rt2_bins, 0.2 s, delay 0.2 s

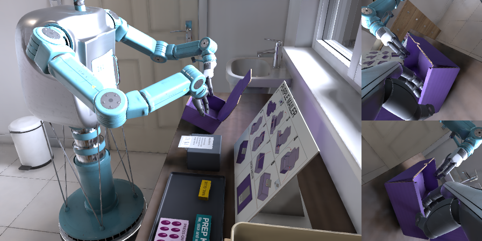R 554 -57 96, 20 4 -98, 1 100 4, 4, tips 18 50 116, 21 69 124, 4 69 124. L 560 191 95, 20 -5 -98, 3 100 -4, 28, tips 15 -28 124, 22 -71 126, 4 -70 126. Base. Camera 657 -1038 586, -17 87 -46, 98 18 -4

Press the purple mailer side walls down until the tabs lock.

0 126 128 126 128 120 127 255 127 124 129 128 132 129 128 130 129 126 128 126 129 120 127 225 128 128 128 128 130 127 128 128 128 128 128 128
